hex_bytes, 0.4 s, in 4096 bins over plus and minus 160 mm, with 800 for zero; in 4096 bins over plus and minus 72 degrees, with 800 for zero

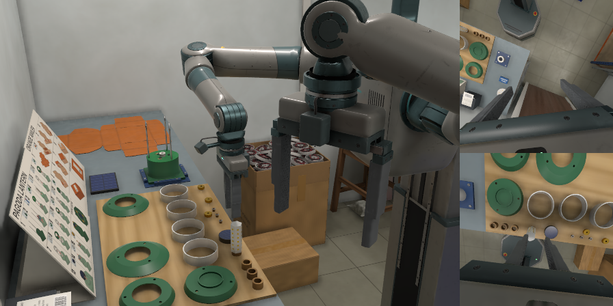R -4 626 1141, 1 100 1, -30 0 96, 44. L 122 333 574, 0 100 0, 75 0 -66, 128. Base. Camera 770, -1 38 93, 100 2 0

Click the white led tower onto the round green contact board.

7F47BB810800800800A7F8057FC7FD800800800000800800800
